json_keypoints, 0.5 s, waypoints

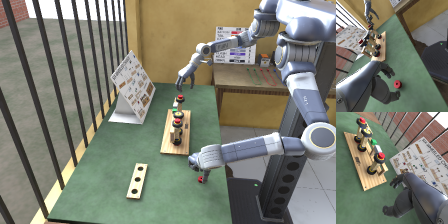R 442 -250 123, 0 0 -100, 82 58 0, 60, tips 15 9 124, 24 84 125, 6 84 126, -10 41 66, -21 39 59. L 350 330 37, 1 -3 -100, -26 97 -3, 45, tips 16 -17 124, 23 -76 125, 6 -77 125, -10 -40 66, -22 -39 59. Base. Camera 423 1048 776, 8 -84 -53, -99 -10 1
{"right": {"points": [441.8, -250.3, 242.9, 409.3, -273.4, 122.8, 475.0, -227.1, 123.0], "thumb": [15.3, 8.8, 124.2], "index": [23.6, 84.1, 125.2], "middle": [6.1, 84.5, 125.6], "ring": [-9.9, 40.7, 65.7], "little": [-21.0, 39.3, 59.3]}, "left": {"points": [349.2, 333.3, 156.9, 341.9, 361.5, 36.0, 358.5, 298.9, 37.8], "thumb": [15.6, -16.6, 124.4], "index": [23.4, -76.2, 125.3], "middle": [5.9, -76.6, 125.4], "ring": [-9.7, -40.0, 65.9], "little": [-21.7, -39.3, 59.1]}, "base": [0.0, 0.0, 0.000]}

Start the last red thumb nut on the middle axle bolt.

{"right": {"points": [440.9, -250.2, 242.7, 408.4, -273.4, 122.6, 474.3, -227.0, 122.9], "thumb": [15.5, 9.0, 124.2], "index": [23.5, 84.0, 125.1], "middle": [6.1, 84.4, 125.6], "ring": [-9.9, 40.8, 65.9], "little": [-21.4, 39.3, 58.6]}, "left": {"points": [349.0, 332.3, 146.7, 343.0, 356.0, 26.1, 357.1, 302.9, 27.5], "thumb": [14.6, -21.6, 124.4], "index": [23.4, -71.2, 125.3], "middle": [5.8, -71.5, 125.4], "ring": [-9.8, -40.0, 65.8], "little": [-21.3, -39.3, 58.6]}, "base": [-0.1, 0.1, 0.000]}
